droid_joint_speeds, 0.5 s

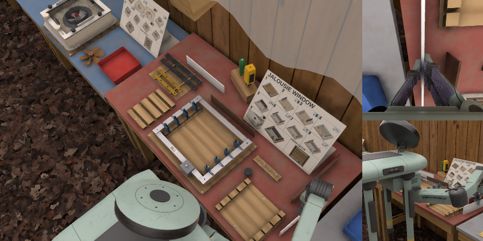R joints 84 101 -77 103 -76 100 -156, 639 -249 52, 0 0 -100, 5 100 0, 4. Torso joints 585. Base. Camera 96 -362 1520, 25 47 -85, 77 -63 -12

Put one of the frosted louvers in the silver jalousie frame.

[-0.03, 0.23, 0.21, -0.08, 0.26, 0.15, 0.40, 1.00, 0.000, 0.000, 0.000, 0.000]
